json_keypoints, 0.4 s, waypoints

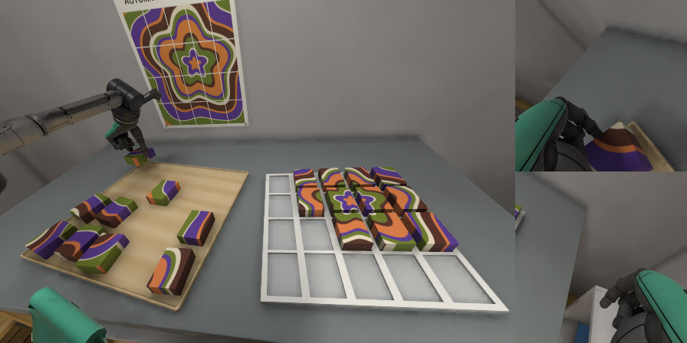R 450 -379 226, 0 1 -100, 100 0 0, 40, tips 15 9 124, 15 84 125, 6 44 74, -9 40 66, -21 39 60. L 515 658 83, 0 -1 -100, 0 -100 1, 34, tips 15 -12 125, 15 -78 125, 6 -44 67, -10 -40 60, -21 -40 54. Base. Head 24 26. Camera 173 38 384, 72 36 -59, 40 -91 -8
{"right": {"points": [450.3, -380.1, 345.6, 420.5, -379.3, 225.5, 480.5, -379.5, 225.6], "thumb": [15.2, 8.8, 124.5], "index": [14.7, 84.2, 125.3], "middle": [6.2, 43.5, 74.1], "ring": [-9.5, 40.4, 65.9], "little": [-21.3, 39.3, 59.5]}, "left": {"points": [515.1, 659.6, 203.0, 514.6, 631.7, 83.3, 514.5, 685.3, 82.8], "thumb": [15.1, -12.2, 124.5], "index": [14.5, -77.9, 125.4], "middle": [6.4, -43.5, 66.9], "ring": [-9.8, -40.0, 59.7], "little": [-21.2, -39.7, 53.9]}, "base": [0.0, 0.0, 0.000], "head": [0.418, 0.454]}

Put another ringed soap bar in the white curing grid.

{"right": {"points": [450.0, -380.3, 345.5, 420.5, -379.5, 225.5, 480.0, -379.7, 225.6], "thumb": [15.2, 9.1, 124.5], "index": [14.7, 84.1, 125.3], "middle": [6.2, 43.5, 74.4], "ring": [-9.5, 40.4, 65.4], "little": [-21.2, 39.3, 59.6]}, "left": {"points": [528.1, 567.3, 220.3, 517.5, 549.9, 100.5, 537.0, 583.1, 100.1], "thumb": [15.0, -24.4, 123.4], "index": [16.6, -64.4, 123.4], "middle": [6.4, -44.6, 63.1], "ring": [-9.8, -41.8, 56.3], "little": [-21.2, -40.8, 51.9]}}
